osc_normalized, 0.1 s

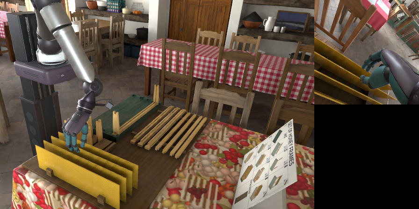R 482 -269 944, -1 0 -100, 0 -100 0, 16, tips 15 31 124, 23 62 126, 7 62 125, -10 40 66, -22 39 59. Base. Camera 1083 -804 1526, -41 79 -45, 88 48 5

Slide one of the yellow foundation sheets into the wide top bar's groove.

[-0.002, -0.027, -0.050, 0.000, 0.000, 0.000, 0.67, 0.000, 0.000, 0.000, 0.000, 0.000, 0.000, 0.000, 0.000, 0.000, 0.000, 0.000, 0.000, 0.000, 0.000, 0.000, 0.000, 0.000, 0.000]
